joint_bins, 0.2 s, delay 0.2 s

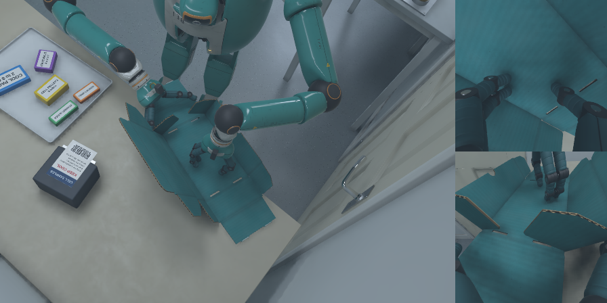R joints 46 39 -53 113 58 -38 83, 419 67 873, 26 83 -50, 96 -29 1, 126, tips 0 -102 125, 12 104 128, -12 102 129. L joints 61 52 -45 99 66 -92 -39, 507 212 870, 14 -3 -99, 1 100 -3, 59, tips 0 39 145, 12 -37 146, -12 -37 147. Torso joints 473. Base. Camera 992 248 1963, -45 0 -89, -34 93 17

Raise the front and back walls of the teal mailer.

117 113 131 136 88 112 144 254 128 128 128 128 128 128 128 128 128 128 128 128 128 128 128 128 122 128 128 128 128 128 128 128 128 128 128 128 128 128
